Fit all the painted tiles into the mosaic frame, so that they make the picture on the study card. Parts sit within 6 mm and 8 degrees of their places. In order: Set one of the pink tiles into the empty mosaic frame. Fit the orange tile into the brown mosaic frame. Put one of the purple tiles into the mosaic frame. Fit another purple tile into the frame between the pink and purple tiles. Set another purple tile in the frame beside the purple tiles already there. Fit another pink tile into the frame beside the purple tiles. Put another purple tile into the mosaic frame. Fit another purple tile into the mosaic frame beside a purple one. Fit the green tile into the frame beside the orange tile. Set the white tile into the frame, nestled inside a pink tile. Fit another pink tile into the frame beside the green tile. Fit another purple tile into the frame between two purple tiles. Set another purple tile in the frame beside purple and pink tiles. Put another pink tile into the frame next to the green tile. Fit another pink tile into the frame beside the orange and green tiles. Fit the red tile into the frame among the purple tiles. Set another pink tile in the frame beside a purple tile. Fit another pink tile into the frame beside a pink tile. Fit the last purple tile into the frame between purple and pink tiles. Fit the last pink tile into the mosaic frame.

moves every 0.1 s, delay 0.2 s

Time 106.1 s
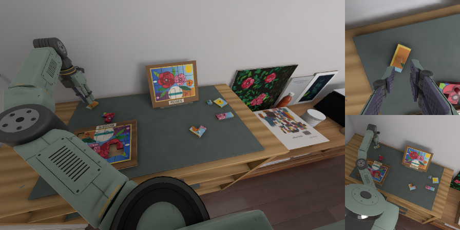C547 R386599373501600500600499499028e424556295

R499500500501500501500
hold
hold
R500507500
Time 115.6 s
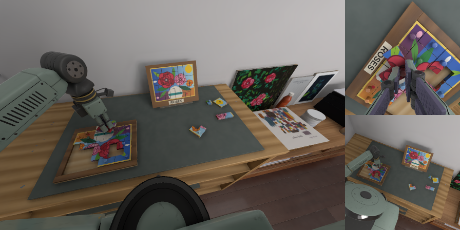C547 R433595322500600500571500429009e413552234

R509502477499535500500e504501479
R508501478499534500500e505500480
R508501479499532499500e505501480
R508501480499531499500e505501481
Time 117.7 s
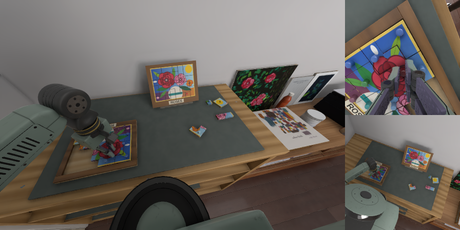C547 R441604302500600500468500405009e416557216

hold
hold
hold
hold
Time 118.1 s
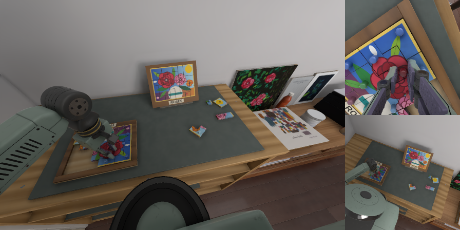C547 R441605302500600500468500405018e416558216

R500488500
R502478501500500500510
R511477504500498500500
R523484509500495500500
R539490516499492500500e499473529
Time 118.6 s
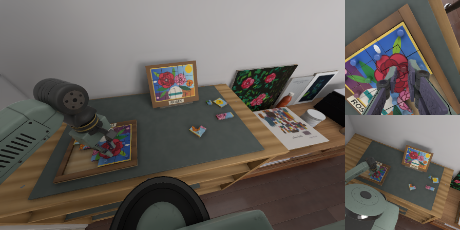C547 R443598302500600500469500405025e416554218

R552494522500489499500e501467540
R558497524500487499500e498477552
R559499524500487499500e494492564
R558500524500488499500e496500571
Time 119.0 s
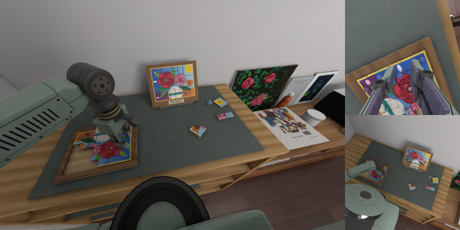C547 R463595311500600500484500401028e416542234

R559500524501487499500e503501576
R557500523501487500500e509503575
R559501524500488499500e517505578
R558502524500488499500e525503573
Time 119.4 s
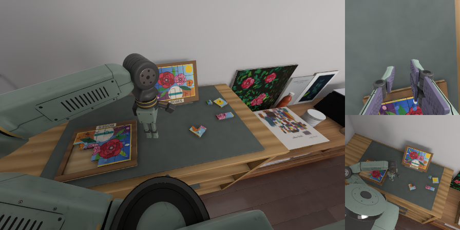C547 R488595321499600500502500400028e417542267

R558501524501487499500e531501567
R558501523501487499500e537505565
R558502524501488499500e542503559
R556503524501488500500e545507554
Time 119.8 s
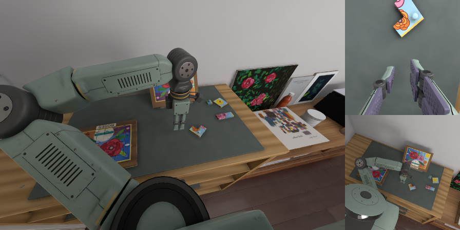C547 R514595331500600499521500402028e431543297

R558503525501487500500e549506549
R559504525500487499500e551499539
R558504524501488499500e552503535
R555503523501488499500e551511532
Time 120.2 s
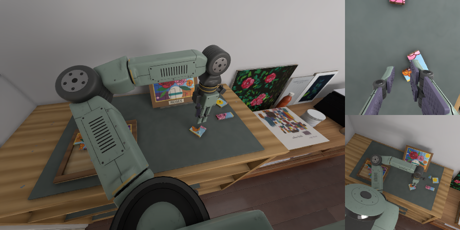C547 R538596341500600499539499408028e452543318

R553504522501488499500e551509526
R547505521501490500500e546503518
R540504518501491500500
R530503514501493499500
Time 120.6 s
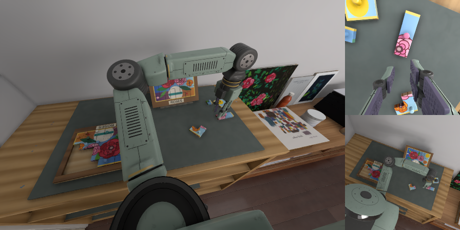C547 R561598350499600499554500416028e474546330

R519503510501496499500
R508502505
hold
hold
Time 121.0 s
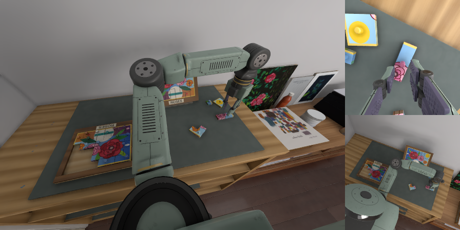C547 R570599354500600500559500420028e483546332

R499507501
R500514501
R500517501
R500514500500500500472
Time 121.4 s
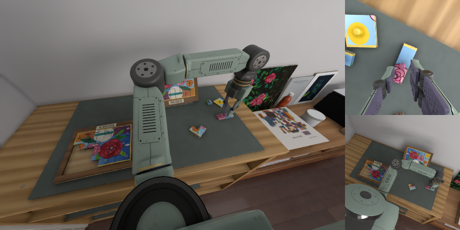C547 R570602355500600500559500420028e483548332

R500510500
R500505500
hold
hold
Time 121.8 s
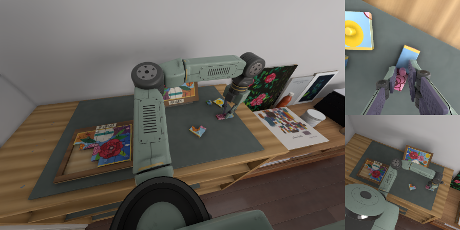C547 R570607355500600500559500420013e483550333

hold
R500488500
R498477499
R489475496500503500500
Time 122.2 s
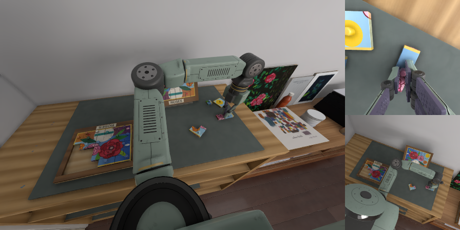C547 R570605355500600500559500420009e483549333

R476479491500507500500
R459485485500512500500
R445491479499517500500
R439496477499518500500
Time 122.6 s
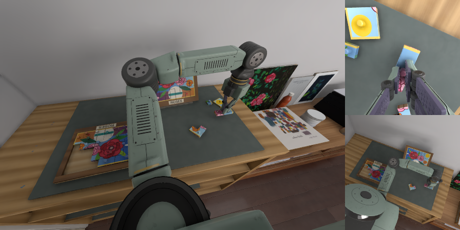C547 R560596351500600501551500414009e473545329

R439498477499518501500
R439498477499519501500e446517473
R439498477499519501500
R440499477499518501500e449507458
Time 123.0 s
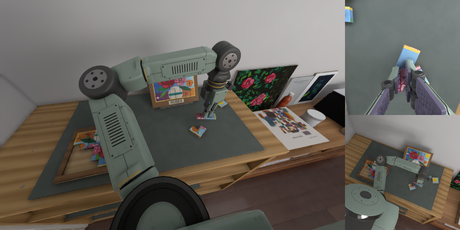C547 R534594341501600501525500403009e447549318

R439500477499518501500e451500449
R440500477499519501500e454498442
R439500477499519501500e458499436
R438500477499519501500e464499430
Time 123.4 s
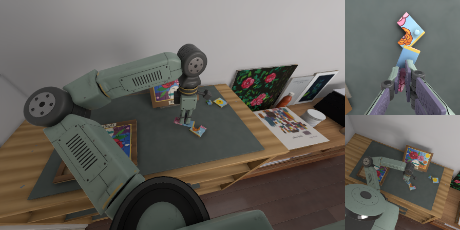C547 R508594331501600501498501400009e426551297

R440500477499518500500e471500427
R439500477499519500500e478500424
R439501476500519501500e486500423
R439502477500519501500e494499424
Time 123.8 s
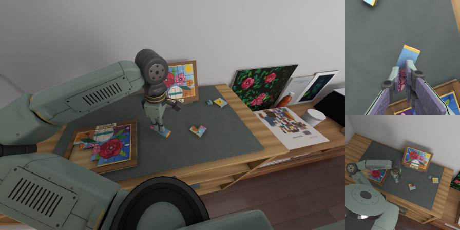C547 R482594321501600500470500404009e413552265

R440501478499518501500e500499428
R439501477499518501500e507499434
R440502477500518501500e512499441
R440502478500518500500e515497446
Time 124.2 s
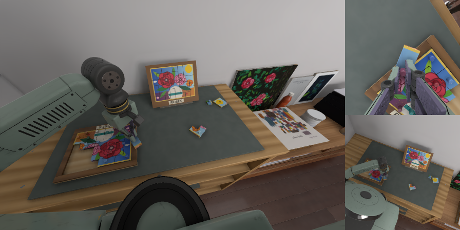C547 R456594311500600500446500416009e412553234

R445502480500517500500e515496457
R448503481500516501500e513499467
R451503482500514501500e509506475
R463503486499511501500e507502484
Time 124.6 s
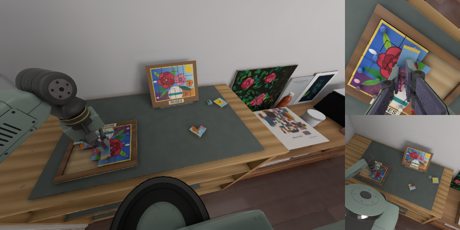C547 R431596301501600500426501433009e418553213

R474504491499508501500e507495489
R487506496500504501500e505495493
R494507499e502500496
R498505499
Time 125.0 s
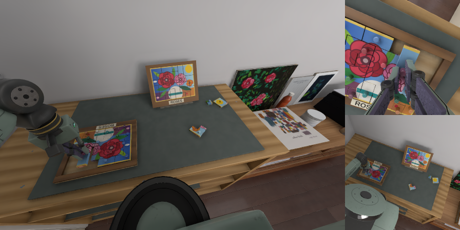C547 R420597297500600500418500443009e421552208

hold
hold
hold
R500505501500501500500
R500511501500502500500
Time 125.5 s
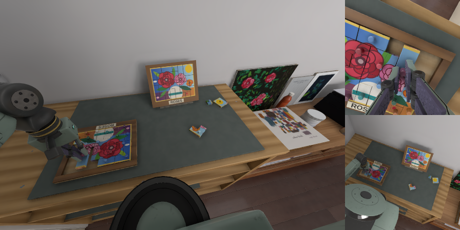C547 R419598296500600500418500443009e421553207

R500513500
R500512500
R500509500
R500506500500500500510
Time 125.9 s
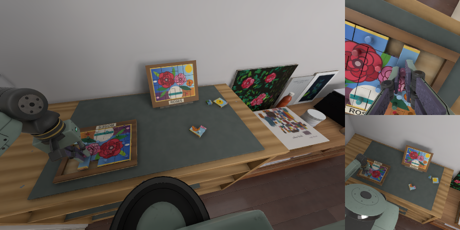C547 R419603296500600500417500444009e421555207

R500502500500500500509
hold
hold
hold
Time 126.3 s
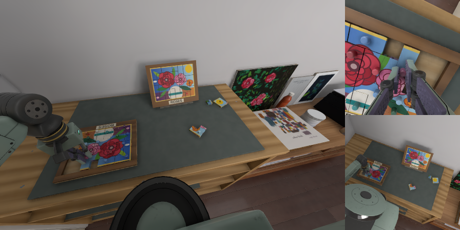C547 R419605296500600500417500444016e420556207

hold
hold
R500489500
R502478501500500500510
R511478506
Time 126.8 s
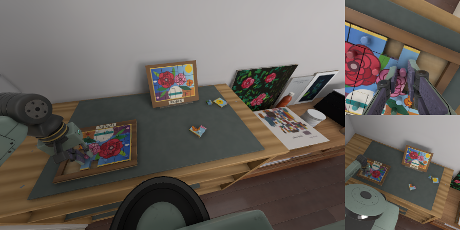C547 R419603296500600500417500444018e421555207

R522484512
R538490521500499500500e496481523
R552494529500498500500e494477533
R558497532e493477541
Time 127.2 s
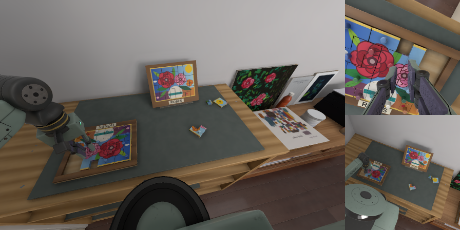C547 R429596302500600500417500444025e420549213

R558499532500498499500e490488549
R557499531e488497556
R557499532501498499500e488506564
R558500532e495501567
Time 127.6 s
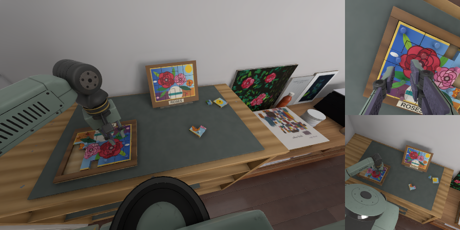C547 R453595315500600499419499442028e416542234

R558501531500499500500e501501570
R558501532500498500500e509498572
R558501533e513505573
R557500531501498499500e521502568
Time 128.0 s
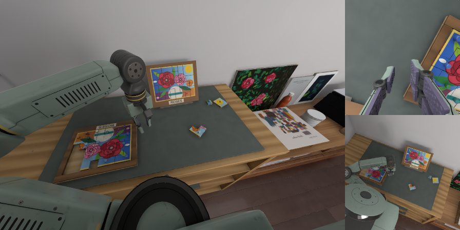C547 R478595329499600499420499440028e416542265

R559501532e527504568
R557502532501498499500e532505563
R556502532e538501556
R556502531501498499500
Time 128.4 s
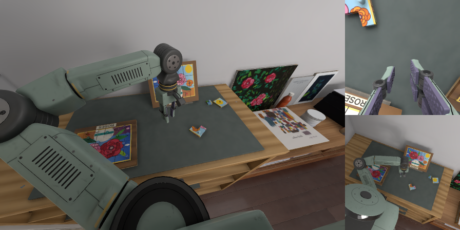C547 R503595343499600499422499438028e428544295

R557502532e546498546
R556502532501499500500e547512547
R557503533501498500500e551514544
R558504533
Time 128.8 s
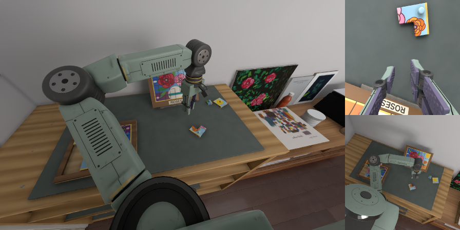C547 R528596356499600499423499436028e448544316

R557503532501498499500
R555503531
R551504530501499499500
R546504528501499500500
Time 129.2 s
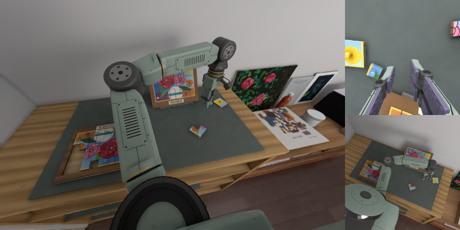C547 R552598370500600499425499434028e473547330

R540503524502498500500
R529502518
R517502512
R506501507
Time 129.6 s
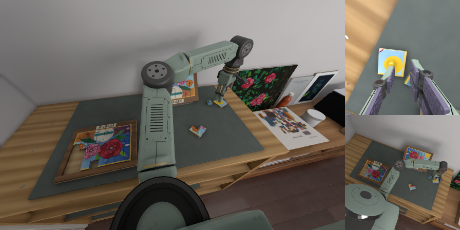C547 R570599379499600499426499433028e493550334

R501500503
R500500501
hold
R499501501
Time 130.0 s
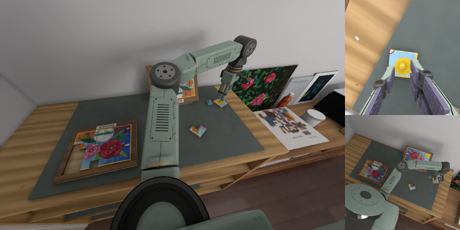C547 R572599381500600500426500432028e496550334

R500507501
R501514501
R501516500
R500513500500500500472
R499509500
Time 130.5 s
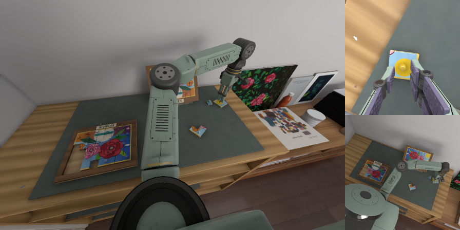C547 R572603381500600500426500433028e495552335

R499506500
hold
hold
hold
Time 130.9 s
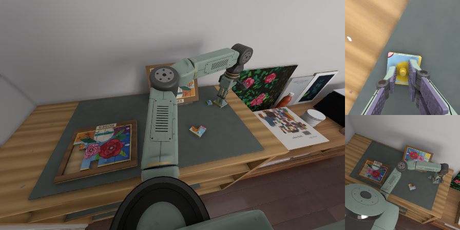C547 R572607381500600500426500433013e494554335

hold
hold
R500488500
R499477499
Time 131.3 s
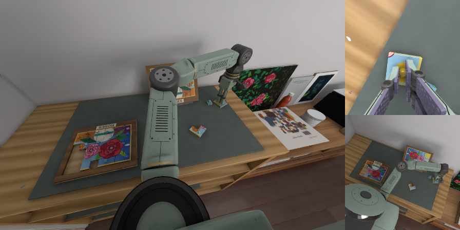C547 R572607381500600500426500433009e494554335

R489475493500498500500
R476479487499495500500
R459485478499491499500
R447491471499489500500
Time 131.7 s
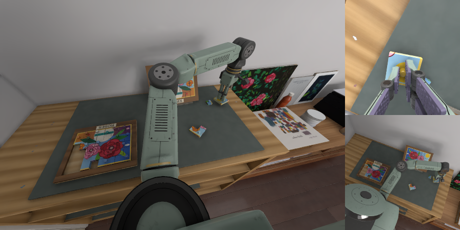C547 R569598379500600501428500431009e489548334

R441495468499488500500
R439498466499487500500
R440498466499487501500
R439498466499487501500
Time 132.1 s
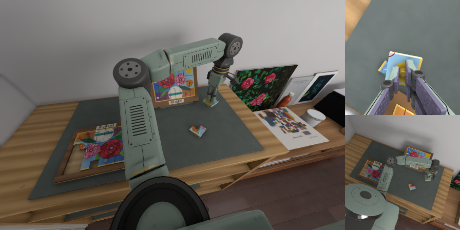C547 R546595367501600501440501420009e462544324

R438499466499487500500
R439499467498487500500
R440499467498487501500
R440500467499487501500
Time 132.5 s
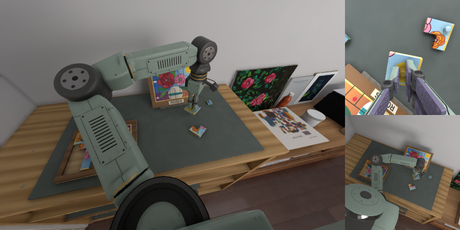C547 R520594352501600501457502410009e438543306

R439500466499487500500e459504439
R440500466499488500500
R440500467499488500500
R438501466499487500500
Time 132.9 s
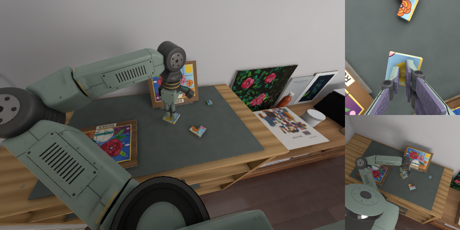C547 R494594338501600501475501403009e420545281

R440501467499487501500
R440501467499487501500e489512431
R440501467499487500500e500500428
R439501466499487500500e505501429
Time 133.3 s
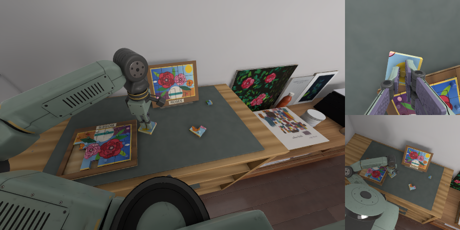C547 R468594323500600501494501400009e411551250

R440501467500487501500e510503436
R440502467500488501500e516498440
R441502468499488501500e516500449
R443502469499488500500e515503458
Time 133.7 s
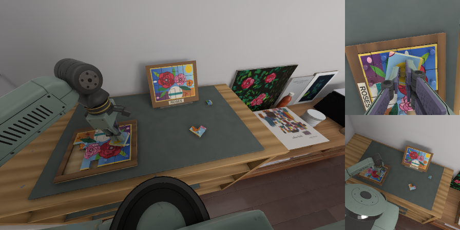C547 R443594309500600501513501401009e416552222

R448503472500489500500e518494466
R451503474500490501500e517492472
R463502480500492501500
R475504487500495501500
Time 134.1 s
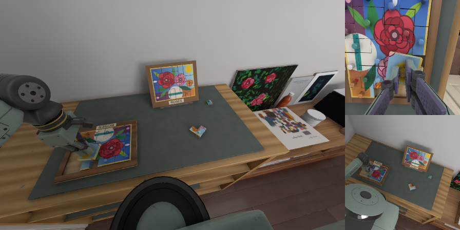C547 R419596296501600500530500404009e423551206

R486506493499497501500
R494507497
R498505500
hold
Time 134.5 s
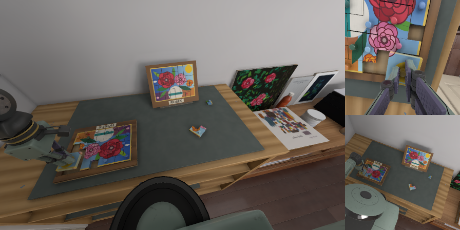C547 R409598291500600500536500407009e424553203

hold
hold
R500505499501497500500
R500510499501494500500
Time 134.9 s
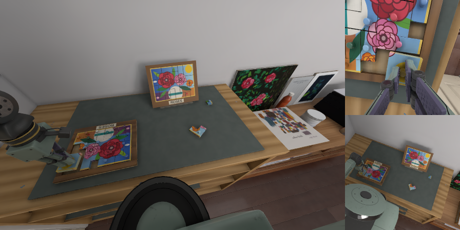C547 R409599291500600499536500407009e424553203

R500512499
R500511500
R500508500
R500506500500500500510
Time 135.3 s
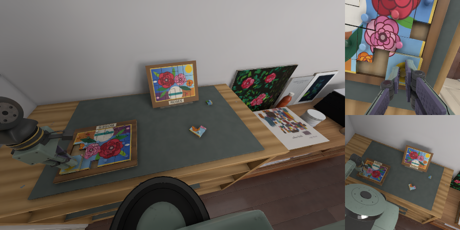C547 R409604290500600500541500409009e424555202

R500503500500500500509
hold
hold
hold
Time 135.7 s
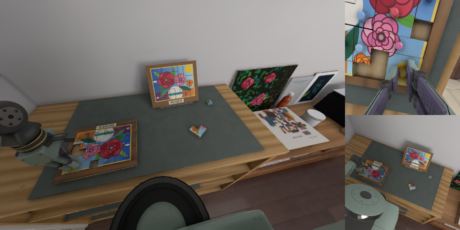C547 R409605290500600500541500409018e424556202

hold
R500489500
R502478501500500500510
R511477507
R522484514499499500500
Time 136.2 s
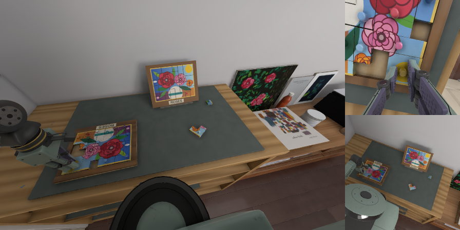C547 R409602290500600500541500409018e424554202

R536491523
R549494530500499500500
R554497533e493480532
R555498534e491482539
